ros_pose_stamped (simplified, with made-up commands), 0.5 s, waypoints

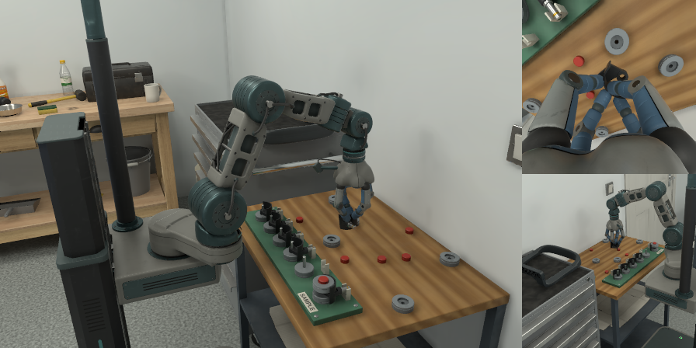R 542 -90 114, 2 -3 -100, 97 25 1, 27, tips 0 -22 159, 9 0 157, 0 23 157, -8 0 155. Base. Camera -38 -1086 714, 28 88 -39, 95 -31 -3
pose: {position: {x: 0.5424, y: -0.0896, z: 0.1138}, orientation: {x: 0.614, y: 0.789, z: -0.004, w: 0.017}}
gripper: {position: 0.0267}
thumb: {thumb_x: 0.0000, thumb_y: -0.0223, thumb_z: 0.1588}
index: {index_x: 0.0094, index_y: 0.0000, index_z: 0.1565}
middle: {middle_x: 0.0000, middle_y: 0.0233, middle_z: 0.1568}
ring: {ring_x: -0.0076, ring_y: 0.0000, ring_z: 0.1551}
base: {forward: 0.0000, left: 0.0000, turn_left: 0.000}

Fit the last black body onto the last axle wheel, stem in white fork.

pose: {position: {x: 0.4687, y: -0.1278, z: 0.1181}, orientation: {x: 0.269, y: 0.963, z: -0.017, w: 0.018}}
gripper: {position: 0.0117}
thumb: {thumb_x: 0.0000, thumb_y: -0.0184, thumb_z: 0.1575}
index: {index_x: -0.0042, index_y: 0.0000, index_z: 0.1489}
middle: {middle_x: 0.0000, middle_y: 0.0210, middle_z: 0.1557}
ring: {ring_x: 0.0030, ring_y: 0.0000, ring_z: 0.1486}
base: {forward: 0.0001, left: 0.0000, turn_left: 0.000}
